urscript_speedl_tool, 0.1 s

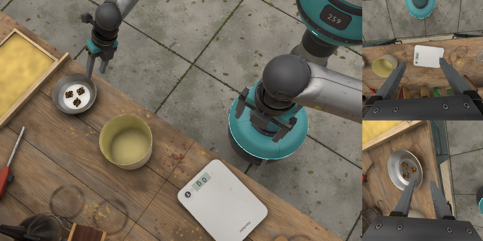R -272 1035 514, -34 91 -24, 75 41 52, 36. L 152 740 244, 0 100 0, 82 0 -57, 80. Camera 1115, -1 95 32, 100 1 0

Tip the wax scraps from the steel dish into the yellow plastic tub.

speedl(in_tool([-0.003, -0.003, 0.046, 0.00, 0.00, 0.00]), a=5) # right
rq_move(139) # right
speedl(in_tool([0.000, 0.000, 0.000, 0.00, 0.00, 0.00]), a=5) # left
rq_move(0) # left
